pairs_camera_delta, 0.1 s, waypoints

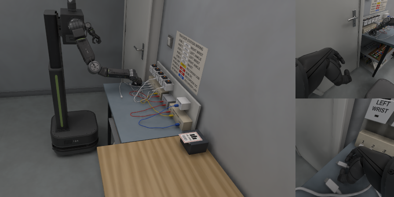R -104 -123 1903, -32 54 78, 86 -18 48, 13, tips 14 21 90, 14 58 91, 5 36 63, -8 33 56, -18 33 50. L -517 -549 2193, -5 100 -4, -99 -6 -10, 11, tips 14 -23 90, 14 -56 91, 5 -36 62, -9 -34 56, -18 -33 50. Base. Camera 843, 10 -86 -49

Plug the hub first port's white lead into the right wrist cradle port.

R: position x=+0 y=+1 z=+1 grip=-7 thumb thumb_x=+1 thumb_y=+5 thumb_z=+0 index index_x=+1 index_y=-6 index_z=+0 middle middle_x=+0 middle_y=+0 middle_z=+0 ring ring_x=+0 ring_y=+0 ring_z=+0 little little_x=+1 little_y=+0 little_z=+0 | L: position x=+0 y=+0 z=-1 grip=-1 thumb thumb_x=+1 thumb_y=+0 thumb_z=+0 index index_x=+0 index_y=+0 index_z=+0 middle middle_x=+0 middle_y=+0 middle_z=+0 ring ring_x=+0 ring_y=+0 ring_z=+1 little little_x=+1 little_y=+0 little_z=+0 | base forward=+0 left=+1 turn_left=+0.0
